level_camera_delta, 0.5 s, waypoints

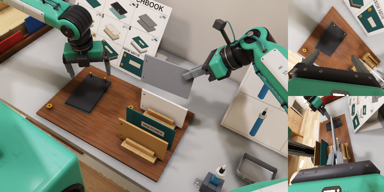R 170 539 549, -68 71 18, 44 20 87, 5. L -135 629 627, 10 99 9, 99 -10 5, 110. Base. Camera 771, 5 76 65, 100 -7 0

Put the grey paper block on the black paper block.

R460494497462491515495 L523414462508441484500 B500500500
